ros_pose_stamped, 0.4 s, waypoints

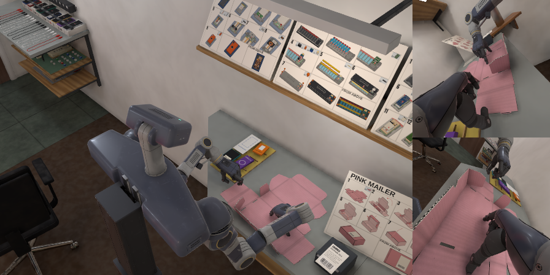R 505 -121 10, 2 3 -100, 17 99 3, 78, tips 14 -18 119, 15 106 124, 6 44 74, -10 40 67, -21 39 60. L 489 158 41, 9 -27 -96, -31 91 -29, 29, tips 16 -16 107, 16 -78 107, 6 -43 74, -10 -40 66, -21 -39 60. Base. Camera -369 -809 1545, 44 59 -68, 78 -63 -5
right_pose: {position: {x: 0.5050, y: -0.1214, z: 0.0104}, orientation: {x: 0.085, y: 0.996, z: 0.014, w: 0.010}}
right_gripper: {position: 0.0775}
right_thumb: {thumb_x: 0.0144, thumb_y: -0.0180, thumb_z: 0.1194}
right_index: {index_x: 0.0152, index_y: 0.1056, index_z: 0.1237}
right_middle: {middle_x: 0.0060, middle_y: 0.0435, middle_z: 0.0744}
right_ring: {ring_x: -0.0103, ring_y: 0.0397, ring_z: 0.0670}
right_little: {little_x: -0.0211, little_y: 0.0393, little_z: 0.0599}
left_pose: {position: {x: 0.4887, y: 0.1576, z: 0.0411}, orientation: {x: -0.163, y: 0.976, z: -0.143, w: 0.024}}
left_gripper: {position: 0.0292}
left_thumb: {thumb_x: 0.0164, thumb_y: -0.0163, thumb_z: 0.1071}
left_index: {index_x: 0.0164, index_y: -0.0778, index_z: 0.1075}
left_middle: {middle_x: 0.0064, middle_y: -0.0431, middle_z: 0.0744}
left_ring: {ring_x: -0.0095, ring_y: -0.0402, ring_z: 0.0660}
left_little: {little_x: -0.0212, little_y: -0.0390, little_z: 0.0597}
base: {forward: 0.0000, left: 0.0000, turn_left: 0.000}

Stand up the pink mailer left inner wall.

right_pose: {position: {x: 0.4995, y: -0.1240, z: -0.0093}, orientation: {x: 0.079, y: 0.997, z: -0.001, w: -0.001}}
right_gripper: {position: 0.0630}
right_thumb: {thumb_x: 0.0133, thumb_y: -0.0154, thumb_z: 0.1204}
right_index: {index_x: 0.0187, index_y: 0.0911, index_z: 0.1274}
right_middle: {middle_x: 0.0059, middle_y: 0.0432, middle_z: 0.0748}
right_little: {little_x: -0.0208, little_y: 0.0393, little_z: 0.0600}
left_pose: {position: {x: 0.4910, y: 0.1660, z: 0.0338}, orientation: {x: -0.162, y: 0.977, z: -0.140, w: 0.022}}
left_gripper: {position: 0.0294}
left_thumb: {thumb_x: 0.0157, thumb_y: -0.0155, thumb_z: 0.1070}
left_middle: {middle_x: 0.0064, middle_y: -0.0431, middle_z: 0.0745}
left_ring: {ring_x: -0.0096, ring_y: -0.0402, ring_z: 0.0660}
left_little: {little_x: -0.0211, little_y: -0.0390, little_z: 0.0598}
